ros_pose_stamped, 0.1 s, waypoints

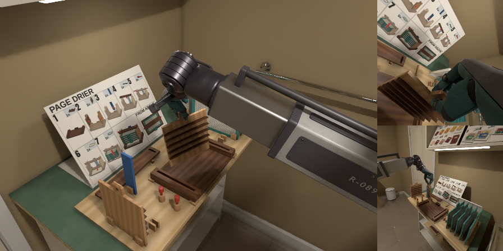R 698 37 266, -15 -38 -91, 95 -31 -2, 3, tips 15 37 122, 24 55 121, 6 55 123, -8 28 65, -17 31 57. Base. Camera 240 524 695, 54 -61 -57, -74 -67 2
pose: {position: {x: 0.6980, y: 0.0366, z: 0.2658}, orientation: {x: 0.792, y: 0.574, z: -0.174, w: 0.114}}
gripper: {position: 0.0031}
thumb: {thumb_x: 0.0147, thumb_y: 0.0366, thumb_z: 0.1215}
index: {index_x: 0.0236, index_y: 0.0546, index_z: 0.1210}
middle: {middle_x: 0.0057, middle_y: 0.0549, middle_z: 0.1229}
ring: {ring_x: -0.0079, ring_y: 0.0285, ring_z: 0.0647}
little: {little_x: -0.0169, little_y: 0.0310, little_z: 0.0565}
base: {forward: 0.0000, left: 0.0000, turn_left: 0.000}

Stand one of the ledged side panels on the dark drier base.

pose: {position: {x: 0.7069, y: -0.0254, z: 0.2567}, orientation: {x: 0.908, y: 0.346, z: -0.165, w: 0.172}}
gripper: {position: 0.0000}
thumb: {thumb_x: 0.0169, thumb_y: 0.0543, thumb_z: 0.1139}
index: {index_x: 0.0219, index_y: 0.0466, index_z: 0.1182}
middle: {middle_x: 0.0051, middle_y: 0.0471, middle_z: 0.1191}
ring: {ring_x: -0.0081, ring_y: 0.0282, ring_z: 0.0644}
little: {little_x: -0.0164, little_y: 0.0305, little_z: 0.0580}
base: {forward: -0.0003, left: -0.0001, turn_left: 0.000}
